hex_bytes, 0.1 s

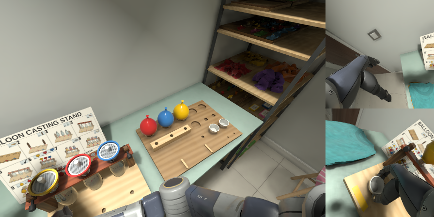R -354 692 62, -3 100 2, -89 -3 46, 52, tips 15 11 124, 24 79 125, 6 78 125, -10 43 56, -22 42 51. L -691 303 -44, 1 100 0, 87 0 -49, 96, tips 15 12 123, 21 -106 124, 4 -106 125, -13 -107 122, -28 -104 102. Base. Camera 1547, 0 70 71, 100 0 0

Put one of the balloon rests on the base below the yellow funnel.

8008008008008008006AC7FA7ED8018018177FC80081C802800800800800800800800800800800800800000800800800800800800800800800800800800800800800800800800
